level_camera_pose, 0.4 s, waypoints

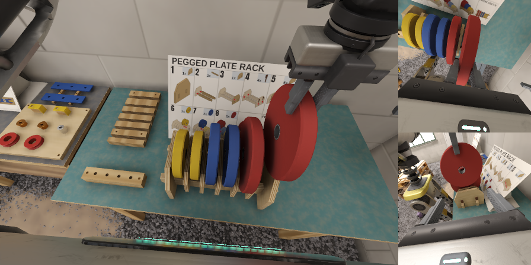R 410 271 184, -94 31 12, 12 0 99, 100. L 178 227 206, 0 100 -1, 99 0 -11, 26. Base. Head 4 56. Camera 588, 0 83 56, 100 0 0
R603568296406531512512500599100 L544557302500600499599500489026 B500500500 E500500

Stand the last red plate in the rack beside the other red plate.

L544562301500600500599500489000 E500499
